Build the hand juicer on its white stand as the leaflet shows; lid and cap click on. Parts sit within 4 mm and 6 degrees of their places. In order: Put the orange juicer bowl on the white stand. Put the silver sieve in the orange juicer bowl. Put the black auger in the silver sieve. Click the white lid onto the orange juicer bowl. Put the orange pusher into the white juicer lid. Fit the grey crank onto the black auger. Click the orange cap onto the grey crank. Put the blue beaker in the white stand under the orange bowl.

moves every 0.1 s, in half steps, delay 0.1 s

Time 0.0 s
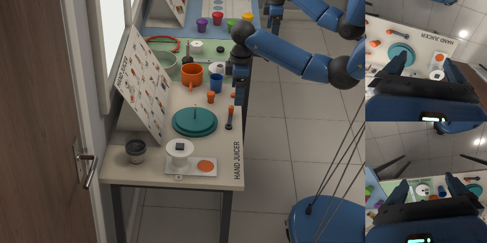C539 R593744695500600500499500400094e652709646 L550744590500600500499500400094e620696552

hold
B502500500
B506500500
B511499500
B516499500
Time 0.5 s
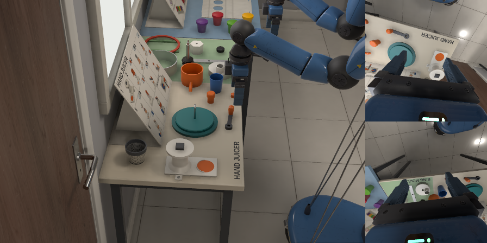C539 R592744695500600500499500400094e650709647 L548743590500600500499500400094e617696553

B521499499
B526498499
B529498499
B532498500
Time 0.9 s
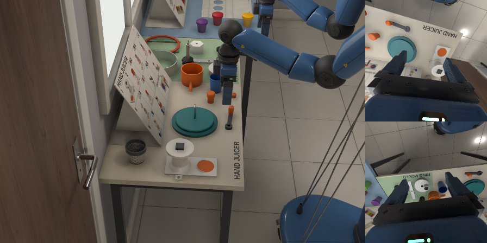C539 R580744696500600500499500400094e639709647 L537744591500600500499500400094e607696554

B533498499
B534498499
B534498499
B533498500
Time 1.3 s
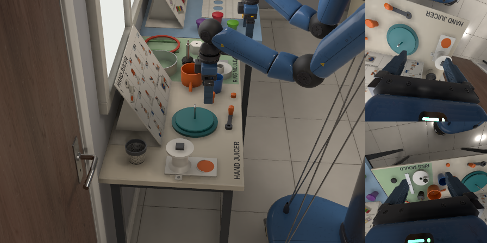C539 R564744698500600500499500400094e624709649 L520744593500600500498500400094e591696555

B532498499
B529498499
B525498499
B521499500
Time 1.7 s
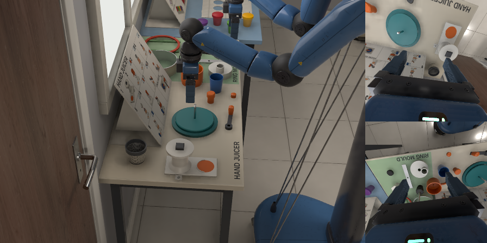C539 R552744699500600500498500400094e611709650 L508744594500600500498500400094e578696556

B516499500
B511499500
B506500500
hold
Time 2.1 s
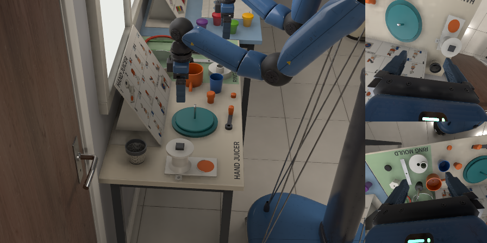C539 R547744699500600500498500400094e606709650 L503744595500600500498500400094e573696556

hold
hold
hold
hold
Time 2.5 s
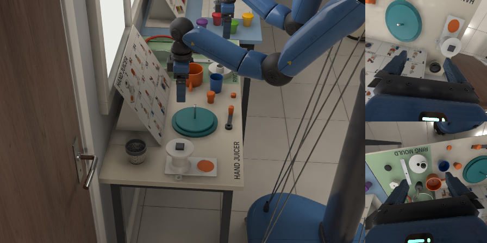C539 R548744699500600500498500400094e606709650 L504744594500600500498500400094e573696556

hold
R484512491 L516502485
R466526484500502500460 L534504467
R452536476500502500460 L551508450
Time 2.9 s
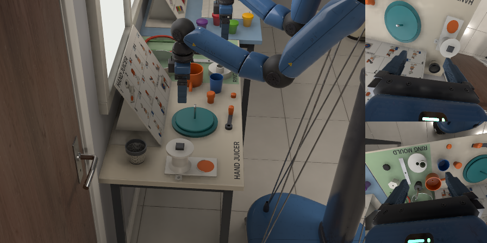C539 R542748697500600500497500400094e605709650 L508744590500600500498500400094e577699554

R441544472500502500460 L563510441
R432550469501504502500 L571514435
R427556467501504502500 L574518432
R427560467501504502460 L577520433
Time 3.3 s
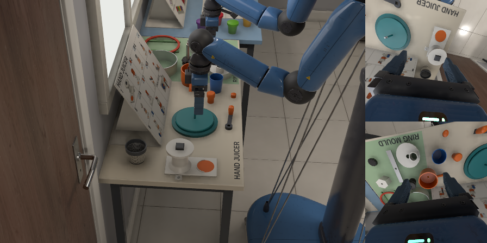C539 R527760690501600500495500400062e598707651 L524748575500600500498500400094e593706544

R432564469501504502467 L577518435
R440568472498504501500 L577516433
R450568477498504501500 L577512433
R466562485 L576508431
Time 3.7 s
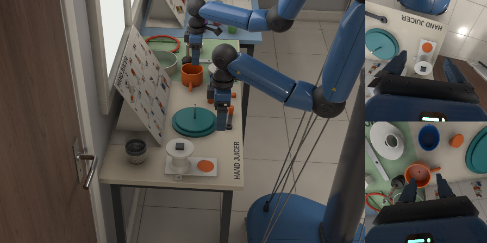C539 R516773685501600500492500400036e588704653 L539751562500600500498500400094e612710534

R484552493 L576504431
R495528498 L571502435
R500508500501500502500 L563500443
L549498455
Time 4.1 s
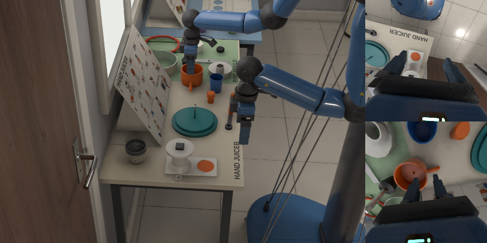C539 R514780684500600500492500400036e585703654 L554751548500600501498501400094e631709529

L533500470
L518500484
hold
hold
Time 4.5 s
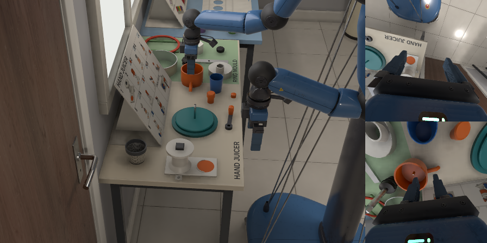C539 R514780684500600500492500400036e585703654 L559751544500600500498500400094e636707529

hold
R502514499
R501530497500502500500
R501538497
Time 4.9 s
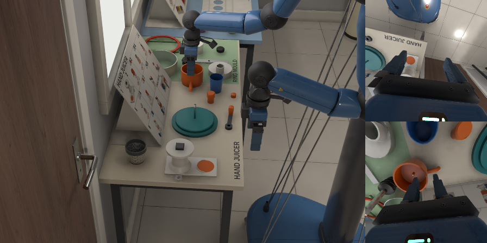C539 R514785683500600500491500400036e585703654 L559751544500600500498500400094e636707529

R500538500
R501532502
R500524500
R500512500
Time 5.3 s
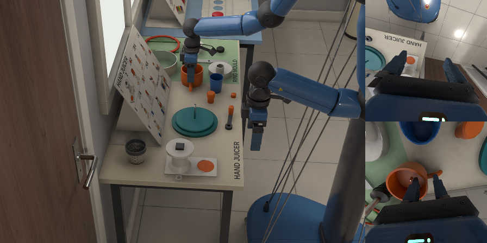C539 R514791683500600500491500400036e582702655 L559751544500600500498500400094e636707529

hold
hold
R502500499500500500464
hold
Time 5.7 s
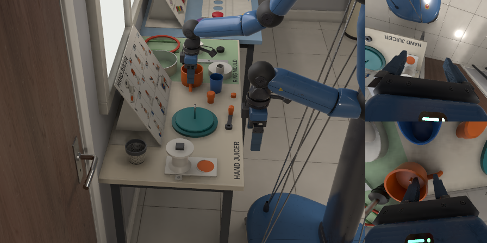C539 R514792683500600500491500400036e582702655 L559751544500600500498500400094e636707529

hold
hold
R500498500
hold
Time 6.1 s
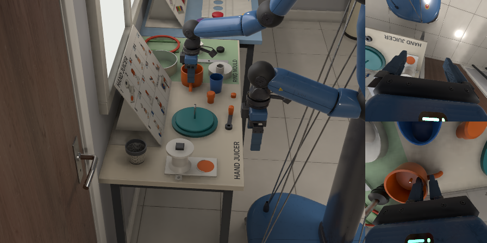C539 R514792683500600500491500400008e582702655 L559751544500600500498500400094e636707529

hold
hold
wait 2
R499476498500496500500
R499452492500492500500
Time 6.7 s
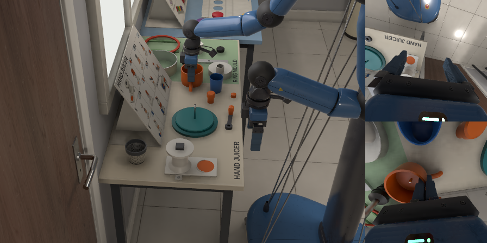C539 R514790683500600500492500400008e583702655 L559751544500600500498500400094e636707529

R500438472500488500500
R500434451500482500500
R499436427500474500500
R500444412500468500500
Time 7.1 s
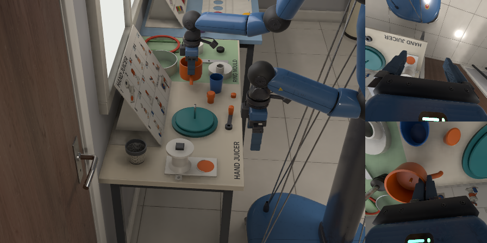C539 R514776673500600500506500400008e589705649 L559751544500600500498500400094e636707529

R498452404500466500500 L499500498
R498458402500464500500
R498462404500464500500
R501466405500464500500
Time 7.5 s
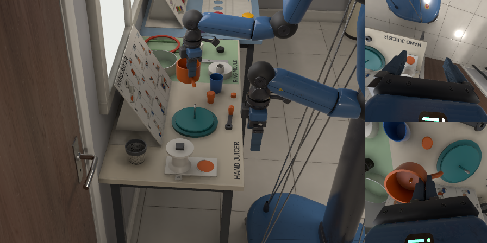C539 R513766652500600501533501405008e593707643 L559751544500600500498500400094e636707529

R499468406500462500500
R500470408499462498500
R501472409497462499500
R499474410498462501500
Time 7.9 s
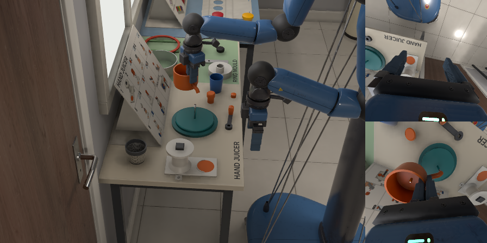C539 R514759631500600500558500419008e593707639 L559751544500600500498500400094e636707529

R499476410500464500500
R501476409500464500500
R500478408500464500500
R499480406500462500500
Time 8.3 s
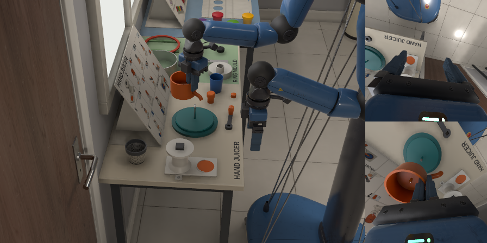C539 R513754611500600501579500438008e590705633 L559751544500600500498500400094e636707529

R500482403500462500500
R501486400498464501500
R500492397498464501500
R499496395501466502500
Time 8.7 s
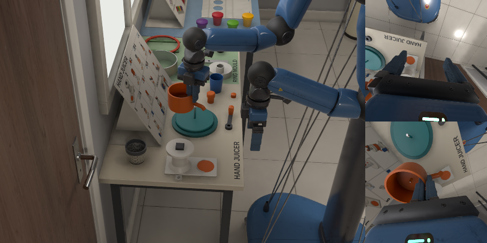C539 R513752586500600500594500466008e585702624 L559751544500600500498500400094e636707529

R499506395501468502500
R500518401498470501500
R499532421498476501500
R498542445500482500500
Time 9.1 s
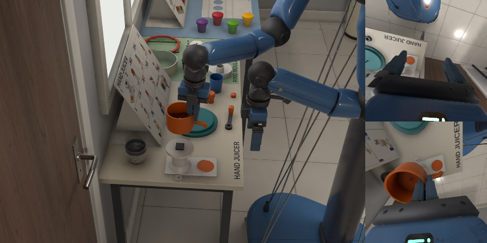C539 R513757566500600501599501487008e579697614 L559751544500600500498500400094e636707529

R499546470500488500500
R500544489499492503500
R502528499
R501508502
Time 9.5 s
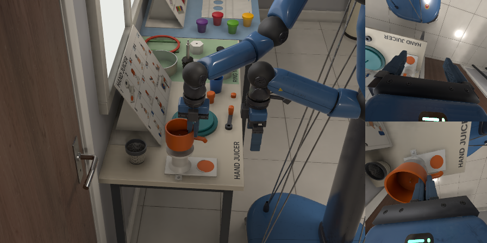C539 R513765563499600501600501492008e577695611 L559751544500600500498500400094e636707529

hold
hold
hold
R500502500
R500506500
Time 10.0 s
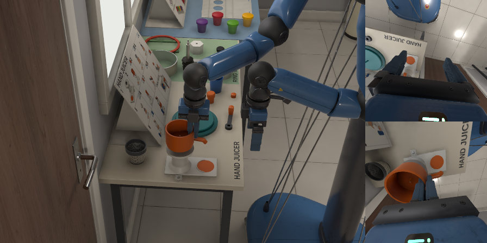C539 R513766563499600500600501492008e577695611 L559751544500600500498500400094e636707529

R501508502
R501510502
R500510500
R499510498
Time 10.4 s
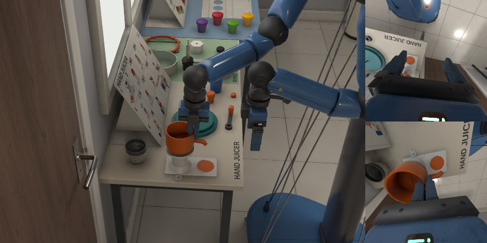C539 R513768564499600500600501492008e577695611 L559751544500600500498500400094e636707529

R500510500
R500508500
R500502500
hold
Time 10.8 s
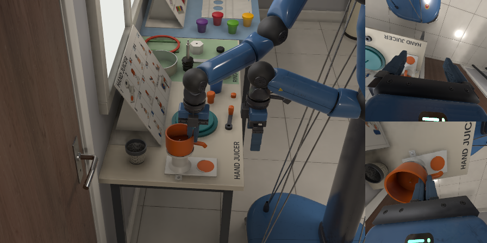C539 R513770563499600500600501492008e577695610 L559751544500600500498500400094e636707529

hold
R500500500500500500520
hold
hold
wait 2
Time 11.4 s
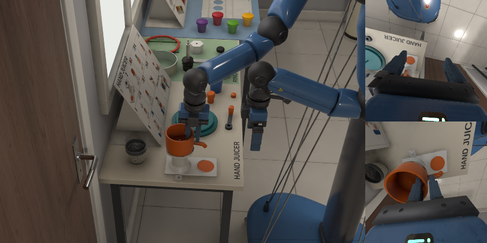C539 R513770563499600500600501492028e577695610 L559751544500600500498500400094e636707529

hold
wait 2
R500476500
R501452502
R505442507497500499500
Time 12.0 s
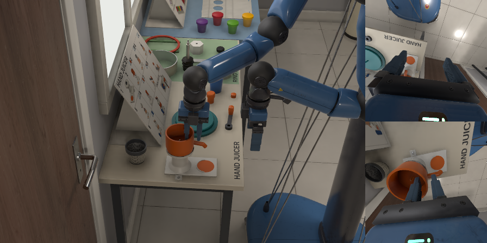C539 R513764564499600500600501492028e578695611 L559751544500600500498500400094e636707529

R510442515496500500500
R524442534491500499500
R540448553489500500500
R556460566487500501500
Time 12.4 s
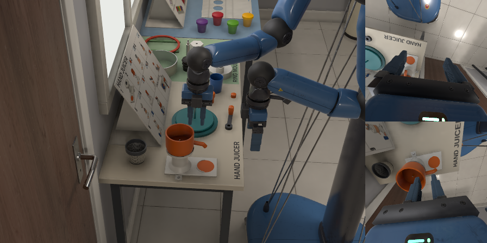C539 R518752570499600494600501492028e585701619 L559751544500600500498500400094e636707529

R565470573483500500500
R571478577482500498500
R573482575483500500500 L496498501
R568486570485500500500 L477498507499504503500
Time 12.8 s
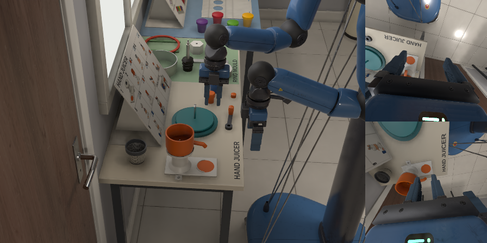C539 R535746589498598480600501492028e603709634 L558751544500600500498500400094e636708529

R560488564488500498500 L455496511500510504500
R548492550493500498500 L430494519500518504500
R533494534496500500500 L411494525500524506500
R516498519 L400494529502530510500
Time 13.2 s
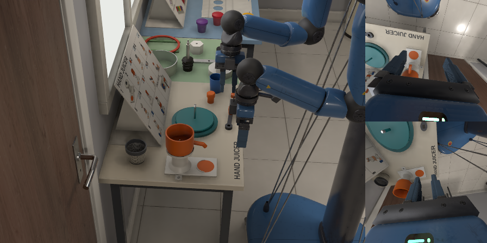C539 R545744599498597474600500491028e617710641 L542750549495600501483500402094e623710531

L398494530503534512500
L401492528504534511500
L405492527504534511500
L407494526504536511500
